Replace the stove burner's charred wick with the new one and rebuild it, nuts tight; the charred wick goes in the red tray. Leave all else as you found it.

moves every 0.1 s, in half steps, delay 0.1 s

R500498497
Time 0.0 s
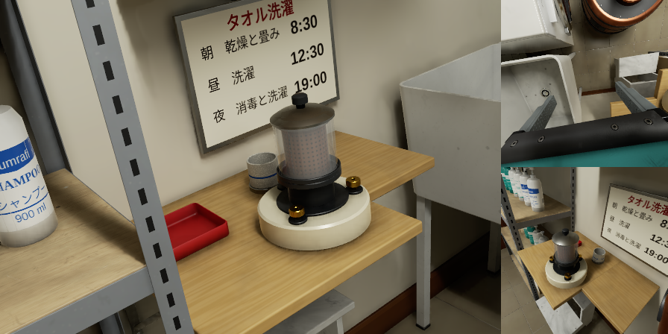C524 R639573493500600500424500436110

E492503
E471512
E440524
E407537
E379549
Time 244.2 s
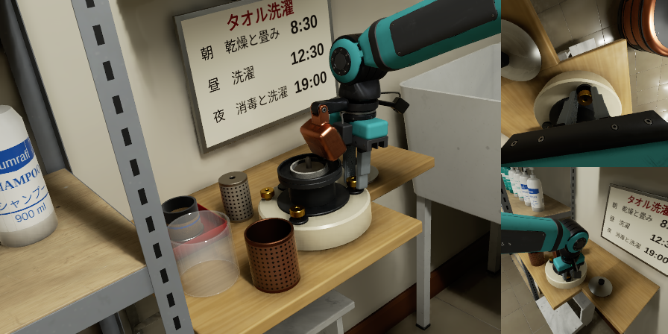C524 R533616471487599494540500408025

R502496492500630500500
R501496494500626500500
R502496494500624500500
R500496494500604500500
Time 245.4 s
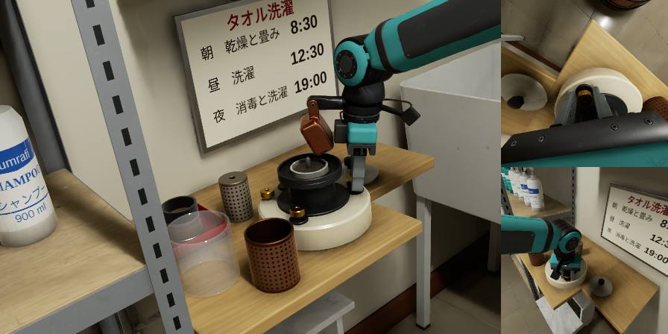C524 R533615470486599500499500400031

R500498504500368500500
R499498504500368500500
R499498502498398499500
R500498500499446502485
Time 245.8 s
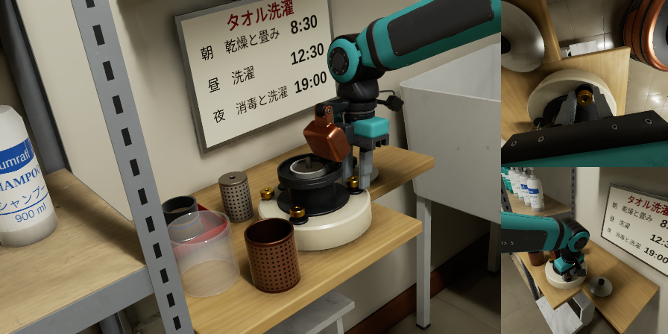C524 R533616471489599492563500422031

R503498497500516500500
R503498495500578500500
R503498495500616500500
R503498494500630500492
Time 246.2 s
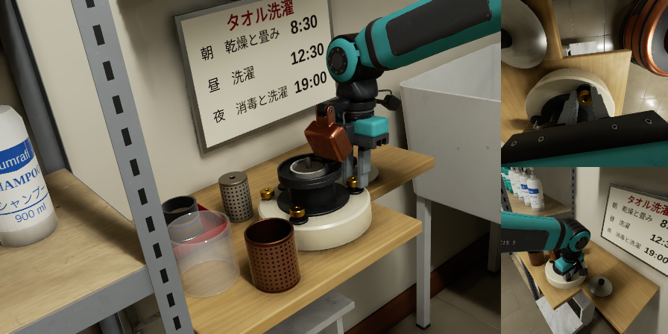C524 R533615471489599492561500420023

R503498492500632500500
R503498493500632500500
R501498494500628500500
R500498494500626500500
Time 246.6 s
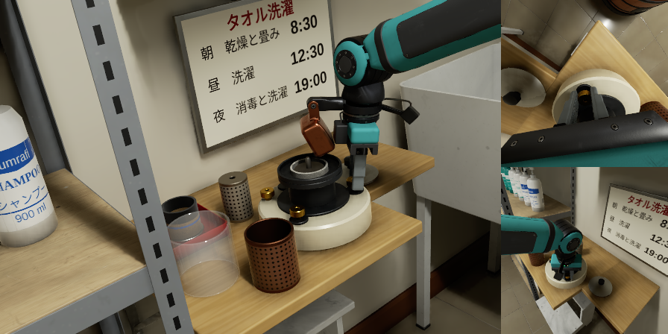C524 R533616471486599501497500400023

R501498494500612500500
R499498494500576500500
R500498496500526500510
R502498499500466500508
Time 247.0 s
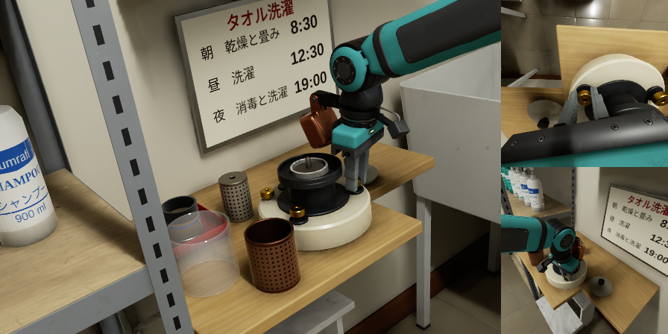C524 R533616470490599509435500424023

R503498500500418500500
R504498502498390501500
R504498503498378501500
R501498504501374502500
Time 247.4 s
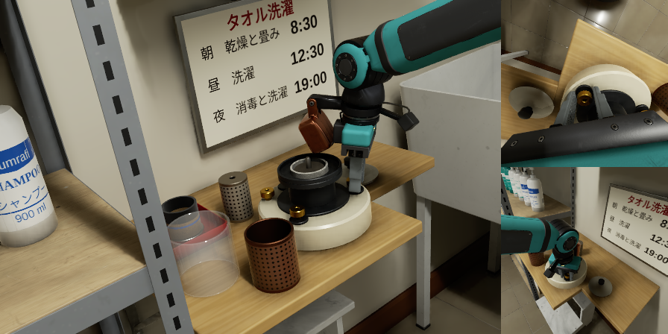C524 R534616470487599503476500403031

R500498502500370500500
R500496502500368500500
R497496503500366500500
R499498502500392500500
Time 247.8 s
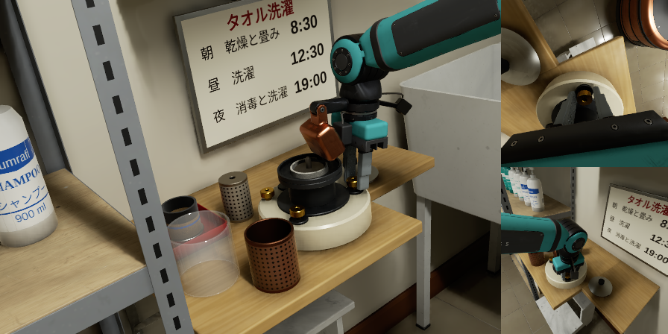C524 R533615471488599493551500414031

R499498502499436502485
R501498499500502500500
R503498497500566500500
R503498495500610500500
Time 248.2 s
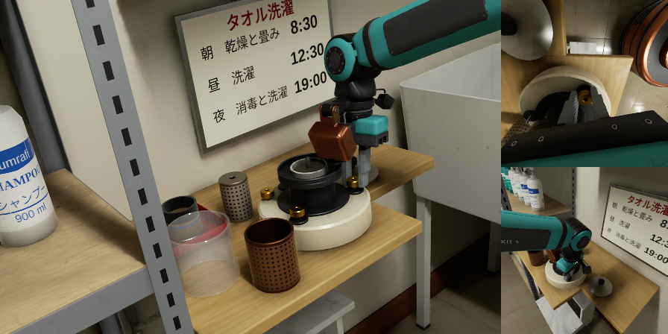C524 R533615471490599490574500433023

R503498494500628500500
R503498492500632500492
R503498493500630500500
R502498492500628500500
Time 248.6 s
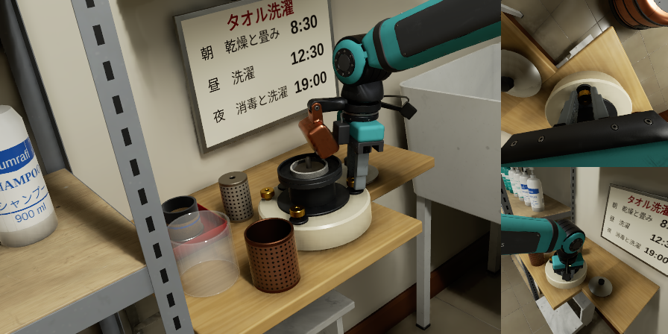C524 R533615471486599499510500401023

R500498494500626500500
R501498494500618500500
R500498494500582500500
R500498496500536500510
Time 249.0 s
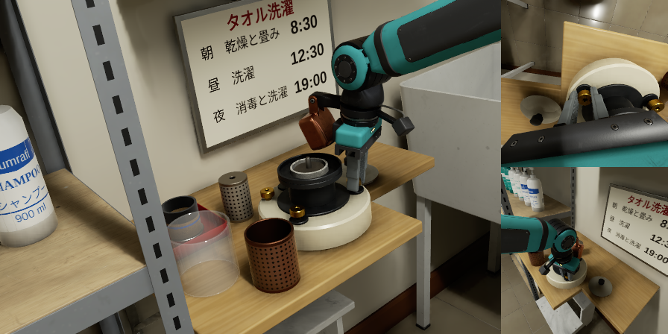C524 R533615470489599508442500419023

R502498499500476500508
R503498500500426500500
R504498502500394500500
R504498502500380500500
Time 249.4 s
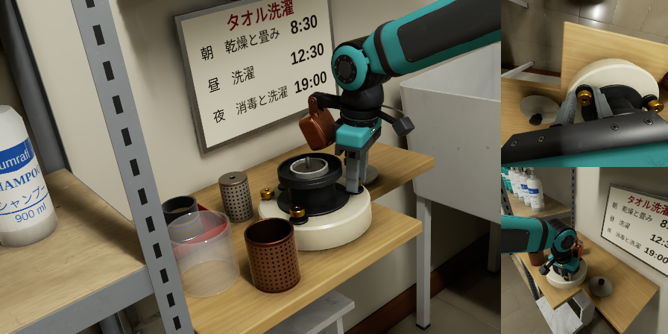C524 R533616470488599506456500410031

R501498504498374501500
R498498502498370500500
R500498504500368500500
R500498502500366500500
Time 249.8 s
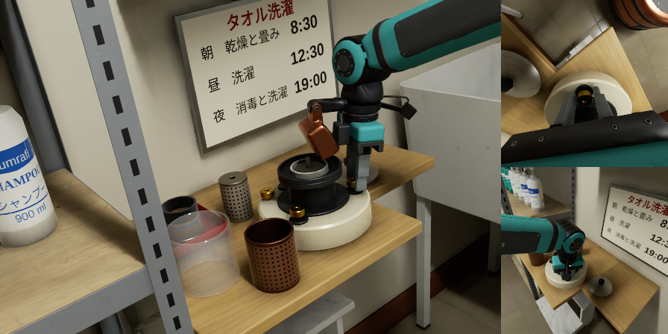C524 R533616471487599496530500404031

R499498502500384500500
R499498502499426502500
hold
R502498499
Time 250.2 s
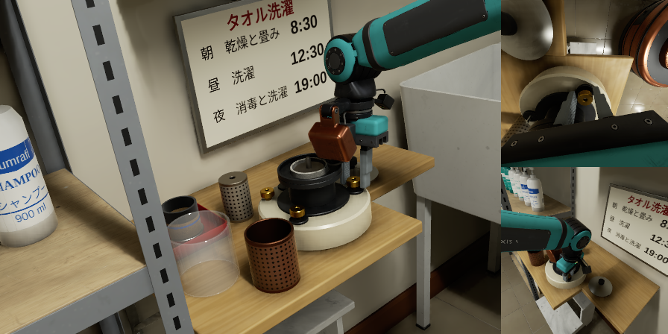C524 R533616471491599489579500438031

hold
hold
R502498496500546500485
R502498496500592500500
R503498495500624500500
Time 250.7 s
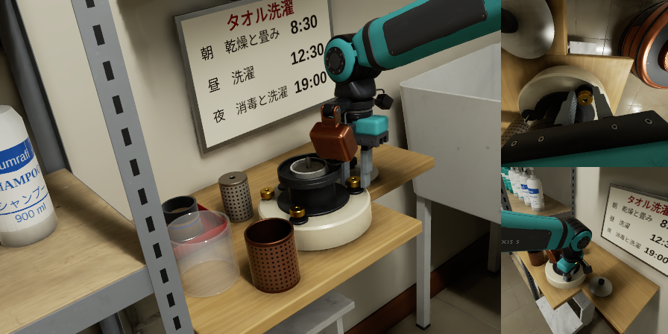C524 R533616471491599489579500439031

R502498494500632500500
R501498494500632500492
R502498492500630500500
R501498494500626500500
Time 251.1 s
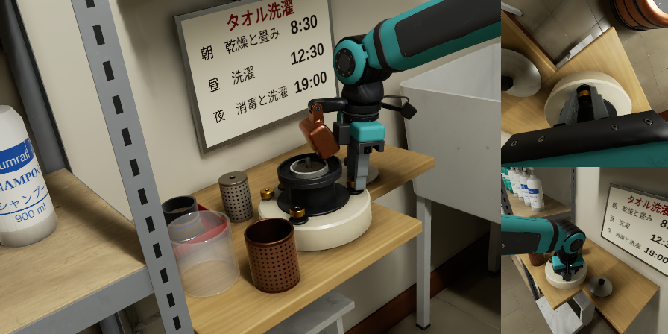C524 R533616471486599499512500401023

R500496494500624500500
R498496494500604500500
R500496496500566500500
R501496497500512500510
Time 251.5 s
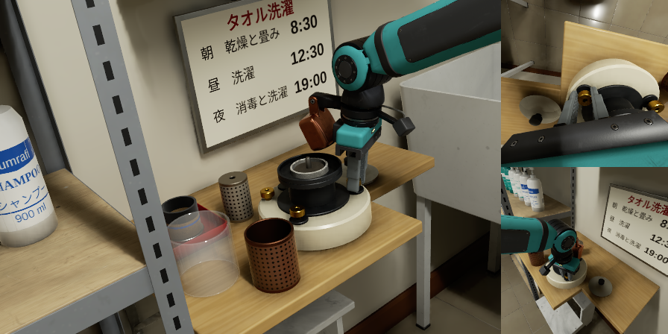C524 R533616470489599508443500418023

R502496499500454500508
R502496499500412500500
R500498503500388500500
R497498504498378501500
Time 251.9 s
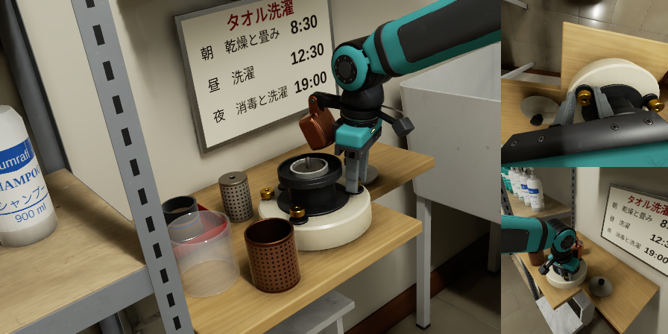C524 R533615470488599507454501411033

R494498502498376501500
R496498498500376500500
R498496498500376500500
R501498498500390500500
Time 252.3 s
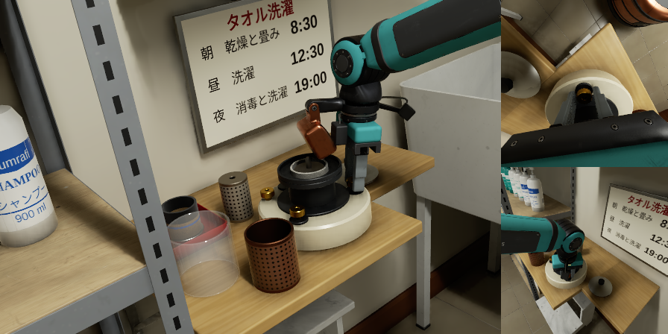C524 R532616470487599496525500403031

R501498498500428500500
R501496498500466500482
hold
hold
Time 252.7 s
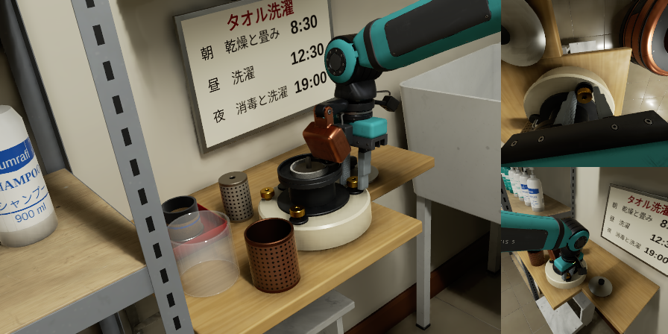C524 R532615470490599491568500427030

hold
hold
hold
R501498499500532500500
R501498499500562500500
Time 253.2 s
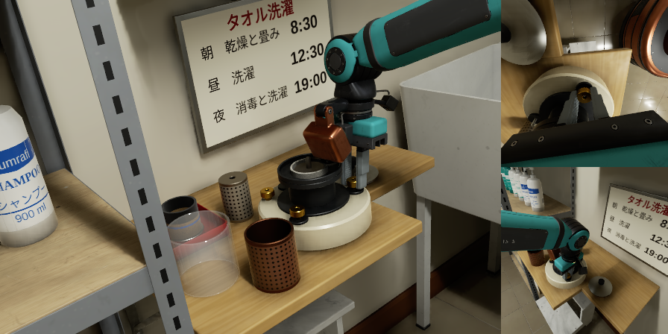C524 R532615470490599491568500427023

R501498498500586500500
R501498498500590500500
R501498498500584500500
R501498498500574500500
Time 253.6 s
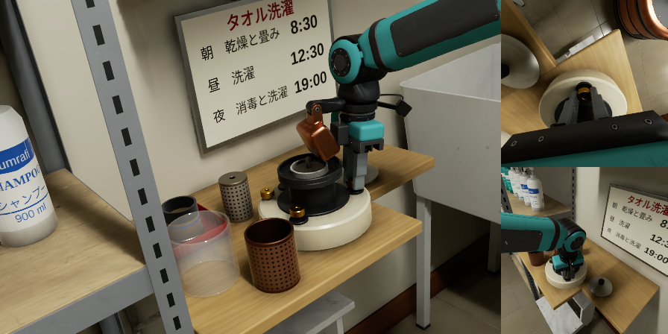C524 R532615471487599496534500406023

R500498498500566500500
R500498498500558500500
R502498498500540502500
hold
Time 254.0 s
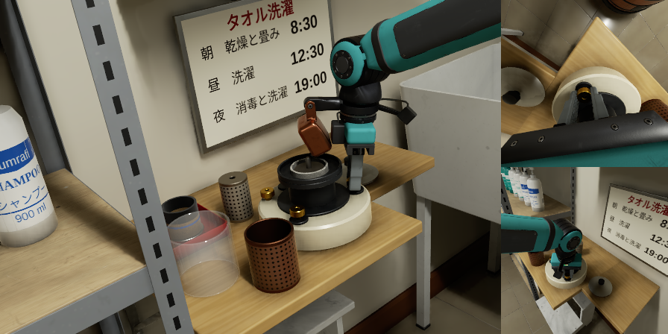C524 R532615471486599501492500400024

R502498498500510500500
hold
hold
hold
R502498498500504500510
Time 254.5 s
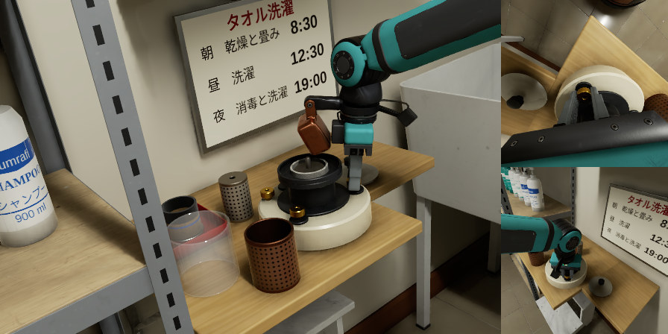C524 R532615471486599502486500401024

hold
R502498498500502500500
hold
R500490498
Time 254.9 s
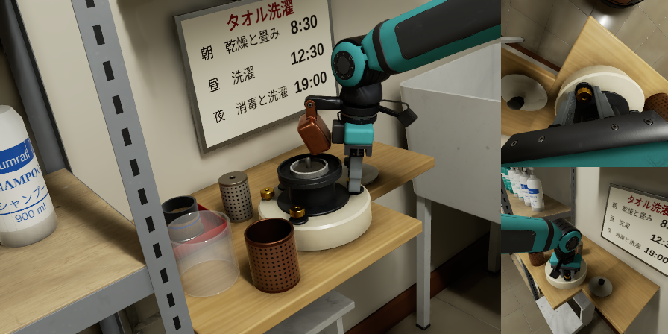C524 R532615471486599502485500401034

R500474498
R500448498
R502420500
R496406501
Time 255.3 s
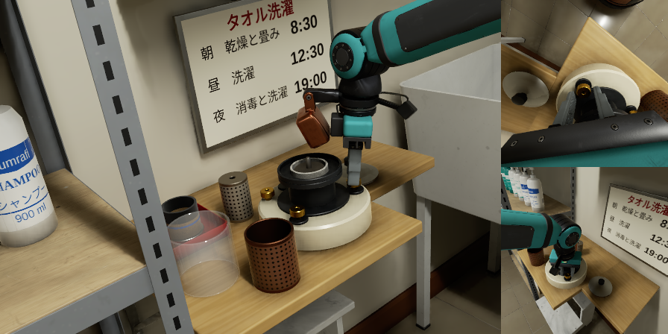C524 R532612470486599502485500401034

R484408502500502498500
R460424504499504492500
R430442507498506486500
R407462511497508482500
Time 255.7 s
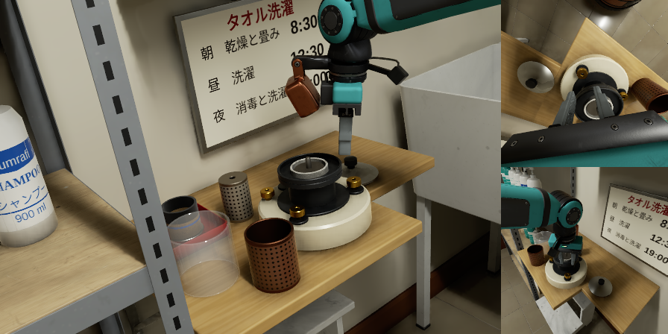C524 R530597471488599502484500401034

R391478512497510480500
R386494513496510480506
R384512513494510481500
R390524511494510481500
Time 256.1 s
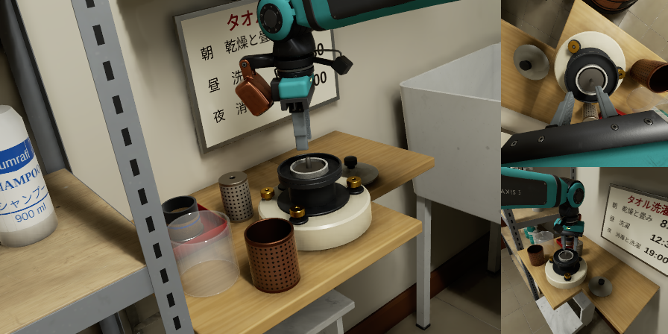C524 R510592474501600500478500402040

R396530512496510482500
R413528507496508484500
R435520505497506488500
R459512503
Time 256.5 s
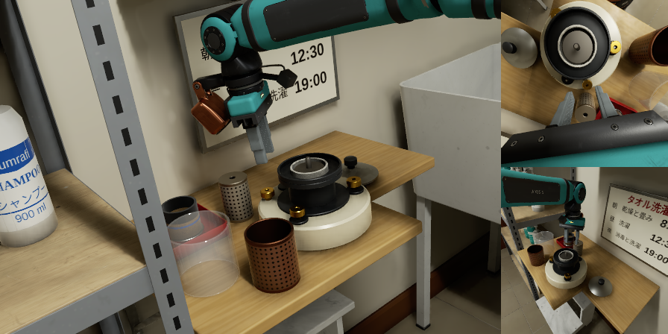C524 R492597475511599497473500404040

hold
R494500502500502500500
hold
hold
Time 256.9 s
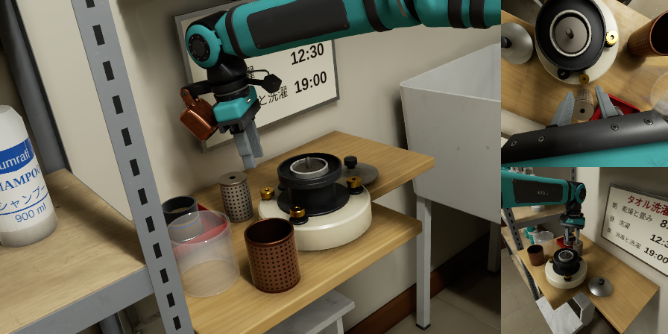C524 R488599476513599496472500404040

R502498499
hold
hold
hold
R504496501
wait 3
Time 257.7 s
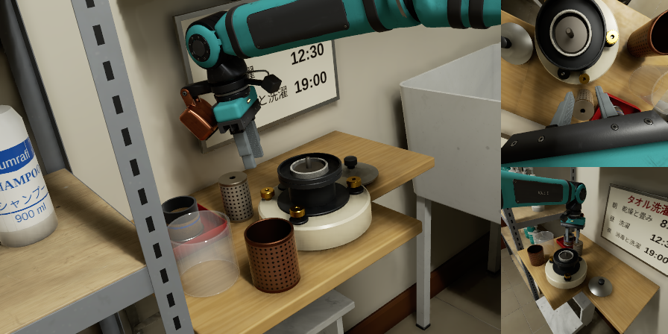C524 R488599476513599496471500404040

hold
R505516496
R507534496
R509556495
R511566495
